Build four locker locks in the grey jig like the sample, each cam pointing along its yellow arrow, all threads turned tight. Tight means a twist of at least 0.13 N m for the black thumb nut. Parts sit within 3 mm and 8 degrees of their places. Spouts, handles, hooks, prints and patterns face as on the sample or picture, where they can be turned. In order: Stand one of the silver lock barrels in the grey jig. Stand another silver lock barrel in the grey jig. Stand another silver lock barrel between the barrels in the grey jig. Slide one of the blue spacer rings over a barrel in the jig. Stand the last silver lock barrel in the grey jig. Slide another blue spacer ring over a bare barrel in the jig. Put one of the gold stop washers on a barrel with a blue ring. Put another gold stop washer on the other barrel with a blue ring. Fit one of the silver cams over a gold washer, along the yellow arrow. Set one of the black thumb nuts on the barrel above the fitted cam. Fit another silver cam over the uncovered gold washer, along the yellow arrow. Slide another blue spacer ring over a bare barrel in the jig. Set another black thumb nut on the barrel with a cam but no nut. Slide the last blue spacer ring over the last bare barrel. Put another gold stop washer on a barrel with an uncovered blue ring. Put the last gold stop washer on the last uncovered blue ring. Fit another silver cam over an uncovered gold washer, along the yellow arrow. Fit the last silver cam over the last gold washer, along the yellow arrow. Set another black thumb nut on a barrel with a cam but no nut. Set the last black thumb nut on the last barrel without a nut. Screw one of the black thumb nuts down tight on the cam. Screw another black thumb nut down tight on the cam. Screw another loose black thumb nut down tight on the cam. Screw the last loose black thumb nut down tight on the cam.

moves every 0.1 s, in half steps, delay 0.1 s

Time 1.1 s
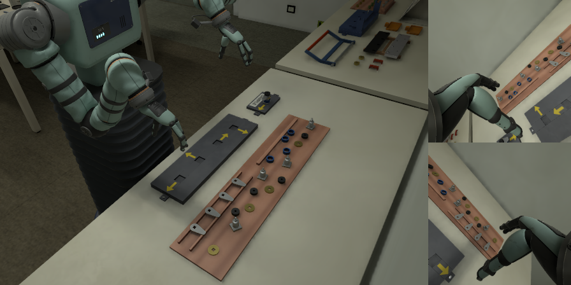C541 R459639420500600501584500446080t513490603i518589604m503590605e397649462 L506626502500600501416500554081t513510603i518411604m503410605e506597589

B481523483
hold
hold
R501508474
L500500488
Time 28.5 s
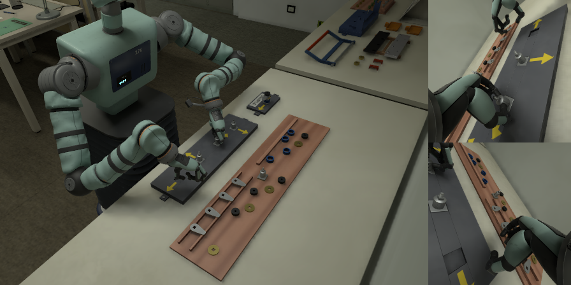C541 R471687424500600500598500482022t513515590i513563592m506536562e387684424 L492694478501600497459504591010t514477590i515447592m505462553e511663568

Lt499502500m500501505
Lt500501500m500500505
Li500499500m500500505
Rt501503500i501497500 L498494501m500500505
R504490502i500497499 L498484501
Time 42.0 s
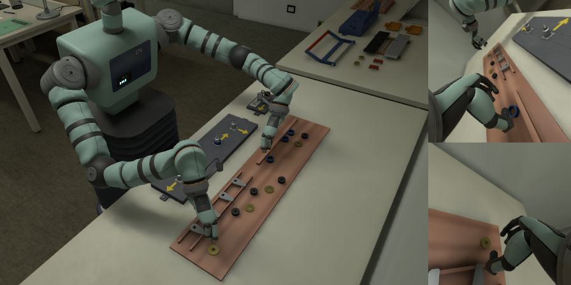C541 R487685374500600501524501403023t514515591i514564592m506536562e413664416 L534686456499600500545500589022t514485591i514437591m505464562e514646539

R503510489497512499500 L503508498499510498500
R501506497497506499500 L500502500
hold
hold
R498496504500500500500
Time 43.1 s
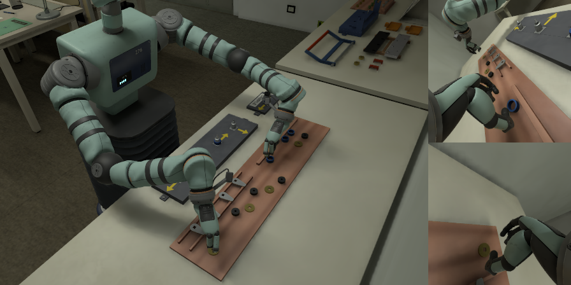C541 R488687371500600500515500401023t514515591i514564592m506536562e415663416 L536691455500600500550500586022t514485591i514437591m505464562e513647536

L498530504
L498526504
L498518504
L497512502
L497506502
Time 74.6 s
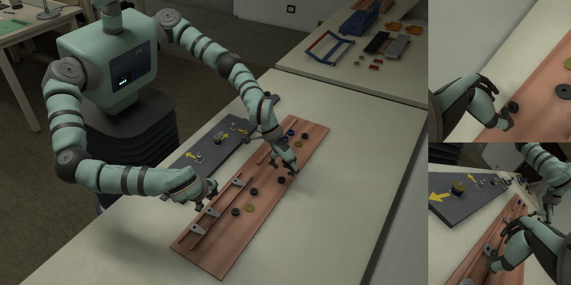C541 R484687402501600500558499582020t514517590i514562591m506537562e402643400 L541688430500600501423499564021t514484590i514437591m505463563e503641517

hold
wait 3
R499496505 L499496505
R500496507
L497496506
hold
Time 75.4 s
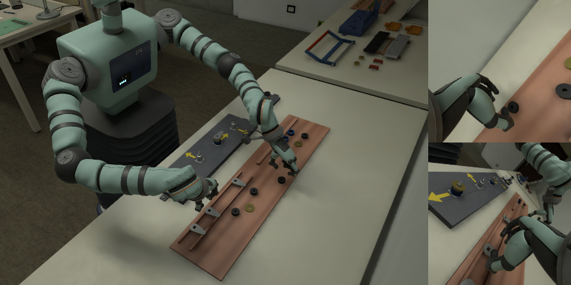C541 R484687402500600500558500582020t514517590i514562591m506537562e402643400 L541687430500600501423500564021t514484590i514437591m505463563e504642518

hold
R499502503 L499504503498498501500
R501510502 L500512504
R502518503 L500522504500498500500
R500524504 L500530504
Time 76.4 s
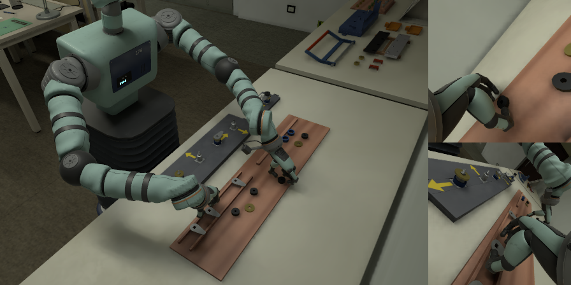C541 R485696402500600500558500582020t514517590i514562591m506537562e403648402 L542698431500600500422500562021t514484590i514437591m505463563e501646517

R499500503t500503500i500497500 L499502505t500497500i500503500
R499498503t500505500i500495500 Lt500495500i500505500
hold
Ri500495500 Li501505500
Rt500502500i500495500 Lt500498500i501505500
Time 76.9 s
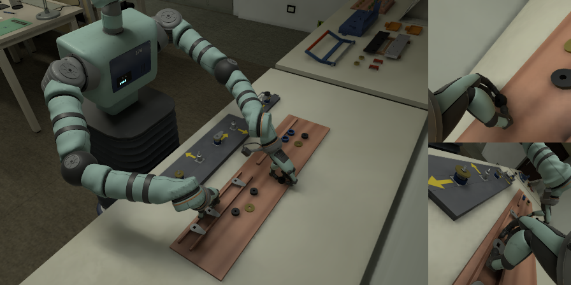C541 R485697402500600500558500582014t514521591i514558591m506537562e404648402 L542699431500600500422500562015t514480590i514442592m505463563e501646517

Li500505500
Rt500502500i500495500 Lt500498500i500505500
Rt500500499i500499499 Lt500501500i500501500m500500499
Rt500502498i500497498m500500499 Lt500498499i500502498m500500498
Rt501505498i501495497m500500497 Lt501495498i501504497m500500497
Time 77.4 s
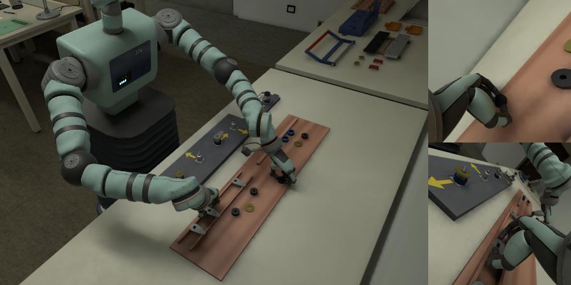C541 R485697402500600500558500582012t514521591i515554592m506537562e404648402 L542699431500600500422500562012t514479591i515446592m505463562e501646517

Li501505497
R499490503t500506498i501493497m500500497 L498488504t500494498i501506498m500500497
R498482504500502500500m500500497 L498478504
R498472504500504500500 L499464505m500500497
R497464506500508500500m500500497 L493450508i501507498e513480506
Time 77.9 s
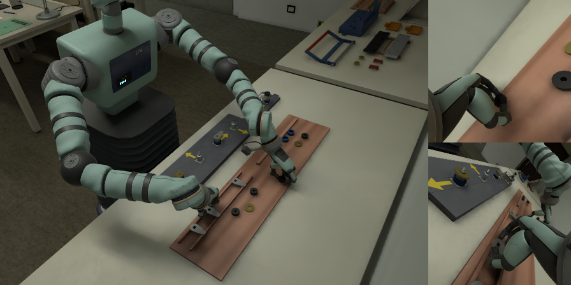C541 R484695402500600500559500581011t514522591i515555591m506537558e403647401 L542697431500600500422500562009t514477590i515446591m505463558e502645517

R492458514500520500500 L479440519501504502500m500500497e527484526
R484454523500534500500 L463438536501510502500e537496548
R475458536500548500500m500500498 L446452555500516500500e539512567
R469462546500558500500 L431466568500520500500m500500498e536518578
R462476554500562500500 L423482575501524502500
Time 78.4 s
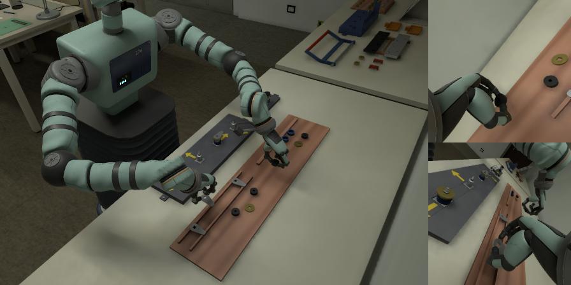C541 R480684408499600499581501559011t514522591i515555591m506537555e388641396 L533683439501600500427501569009t514477590i515446592m505463555e512645533

R460486558502564499500m500501499 L423494575501524502500
R461492560502564499500 L423498575501524502500m500499499
R461496560503564501500 L423500575502526503500
R463500556503566501500 L422500573502526503500
R467502551500566500500e512522505 L422498573501526502500
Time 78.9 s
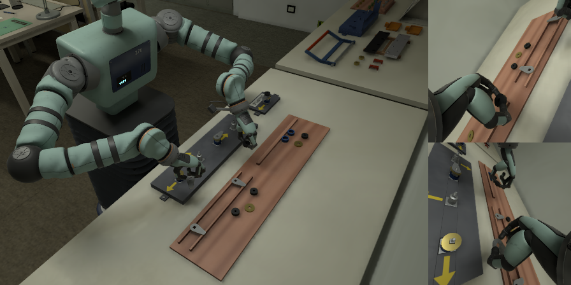C541 R469682424499600500600501502011t514522591i515555591m506538553e378636394 L512682459501600500445501584010t514476590i515446592m505462553e516650553

R471500545500562500500 L426500568501524502500
R474500538500558500500 L434502562501522502500
R479502531500546500500 L447504552501518502500
R485502525500532500500 L459506540501514502500
R491506517501518502500 L473508525
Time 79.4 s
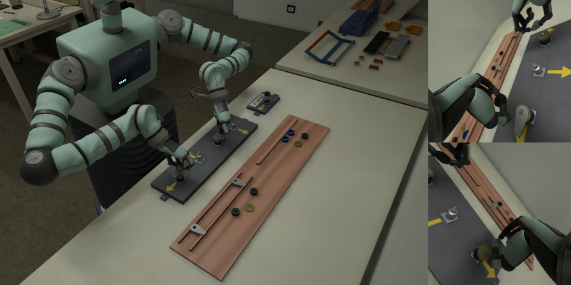C541 R462683434501600500588499452011t514522591i515555591m506538553e386642396 L494683476501600499463501593010t514476590i515446592m505462553e516652565

R493508508501508502500 L486510513
L493506504
L497500502503502501500
hold
L498496501500500500500
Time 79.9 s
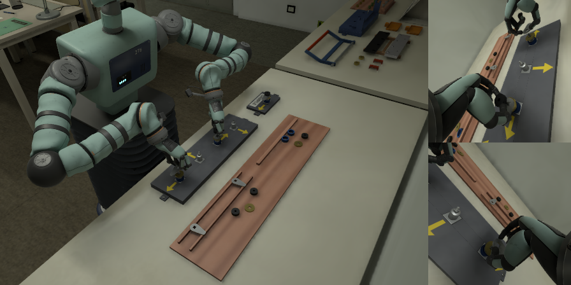C541 R461685435500600500585500447011t514522591i515555591m506538553e387643396 L491685478500600500465500594010t514476590i515446592m505462553e516653566

hold
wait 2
L500498500
R498498501
L500498500
hold
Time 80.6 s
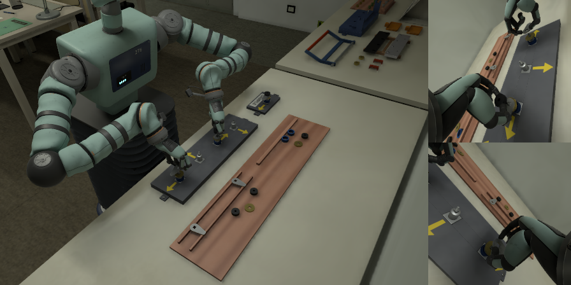C541 R461685435500600500585500447011t514522591i515555591m506538553e387643396 L492685478500600500465500594010t514476590i515446592m505462553e516653566

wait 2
R500500500498500501500 L498500501497500499500
R500502500498498504500 L497502502
R499504503499498505500 L498504504497500499500
R499504503499498505500 L499504503
L499502503499500498500
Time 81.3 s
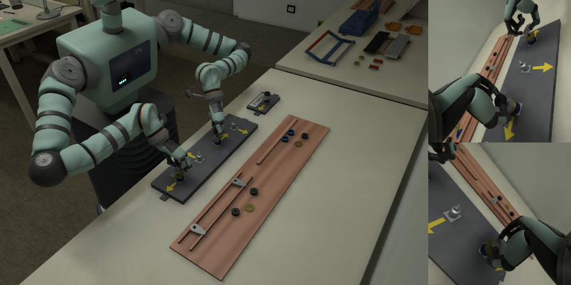C541 R461686435497600499585502448011t514522591i515555591m506538553e388643396 L492686478500600498465502594010t514476590i515446592m505462553e515655567

R498500501 L498500501
R498500501 L497500502
R498502501 L498502501
R498504501 L498504501
R499506503 L498504501
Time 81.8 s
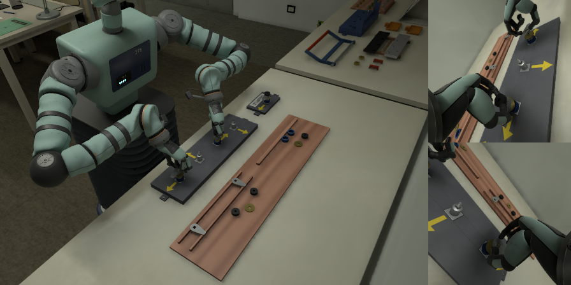C541 R461688435496600499586503448011t514522591i515555591m506538553e388644397 L492687478501600498465502594010t514476590i515446592m505462553e515656567

R499508503 L498502501
R498508501
R498504501 L499498503
R498502501t500505498i501495499 L499500503
Rt500502499i500498499
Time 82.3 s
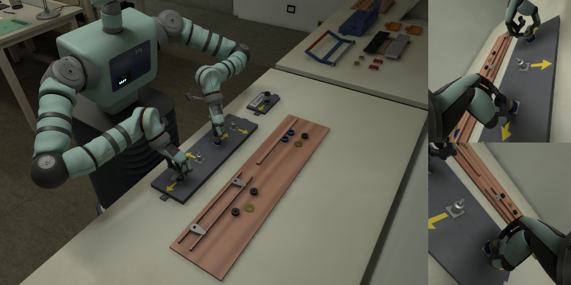C541 R461690435496600499586503448011t514522591i515555591m506538553e387645397 L492688478501600498465502594010t514476590i515446592m505462553e515656567

Rt500499500i500501500
Rt500498500
Rt500497500i500502500
Rt499495500i499506500m500499503 L498496501
Ri499506500m500499506
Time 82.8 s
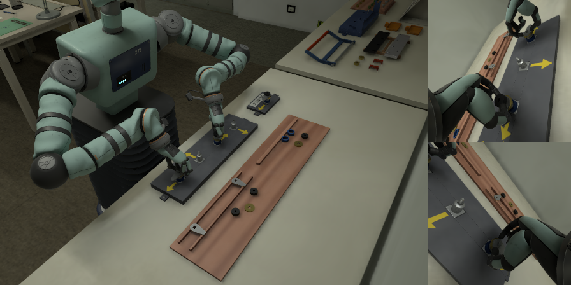C541 R461690435496600499586503448014t514520591i514556592m506538553e387646397 L492688478501600498465502594010t514476590i515446592m505462553e515656567

Rm500499506
Rm500500505
Rm499500504
Rt500501500
hold
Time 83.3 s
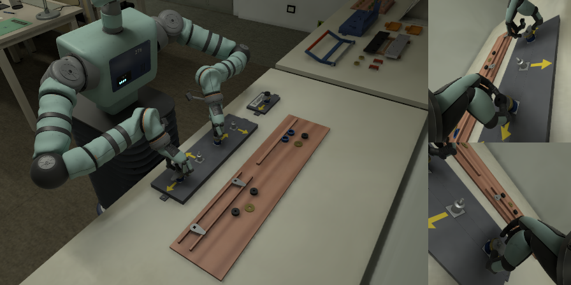C541 R461690435496600499586503448020t513516591i514562592m505536561e387646397 L492688478501600498465502594010t514476590i515446592m505462553e515656567

hold
Lt500498499i501504498
Lt500499500i500501500
Lt500501500i500499500
Lt500502500i500499500
L498498501t500503500i500498500
Lt500503500i500497500
Lt499506500i499493499m500501503
Lt499503500i499495499m500501506
Lt500502500m500502506
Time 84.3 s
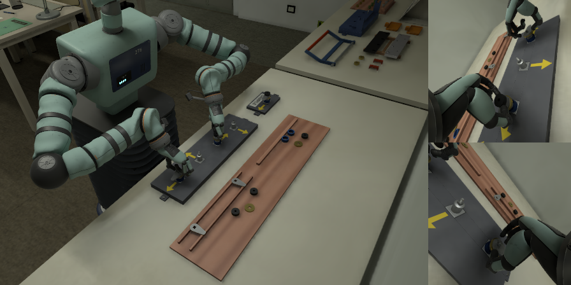C541 R461690435496600499586503448019t514517591i514562592m505537562e387646397 L491688478501600498465502594018t514482591i514440592m505463554e515656567

Lm500500505
R499490503 L498490501m500500504
R499478503 L498478501
R506470494500502500500 L512468505
R522468482500508500500 L535464508500504500500
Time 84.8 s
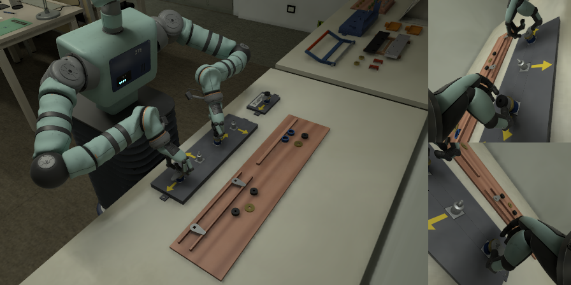C541 R461688435496600499586503448019t514517591i514562592m505537562e388643396 L492686478501600498465502594019t514483591i514438591m505464562e516653567

R540472470500518500500t500498500i500502500 L561470513500512500500t501495500i501505500
R554480457500532500500 L585480518500520500500
R561488450499544498500 L597490520500526500500t500495500i500505500
R565494448499552498500 L602494519500530500500i500505500
R566496446499558498500 L602496519500534500500i501505500
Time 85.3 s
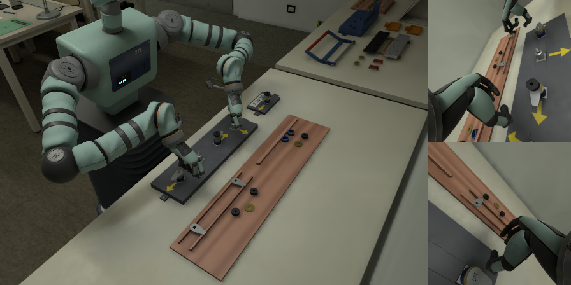C541 R475683424496600501568503426022t513516591i514563592m505537562e401640399 L513681482500600499482501598012t514478591i514443592m505464562e518645579

R566496446498558497500 L602496519500534500500t500499500
R566496446498558497500 L602496519499534498500t500498500i500502500
R564498447498560497500 L602498519501536497500t501497500
R560502451496558498500 L594502519501536497500t500499499i500502499
R551506456496558498500 L589506518501536497500t501497498i501504498m500500498
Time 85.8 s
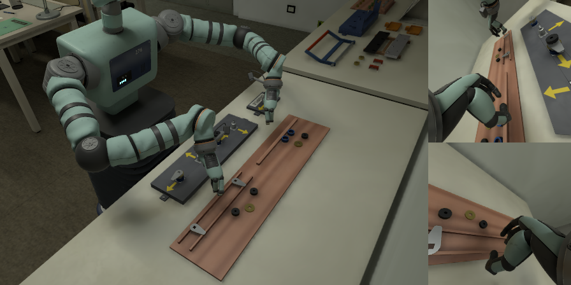C541 R494683409498600502518503402022t514515591i514563592m505537562e421638408 L542681487499600499515501599007t515475591i515447592m505464562e519642576

R540508465495556496500 L575514514503534498500t500501500i500501500m500500501
R531512473495550496500 L557520511503530498500t500498500i500501500m500499500
R519512482496538498500 L535520508501522497500t500500501i500498501m500500501
R508510491497524499500 L514518504501514497500i500498501
R501506497499514498500 L503512501501508497500m500500501
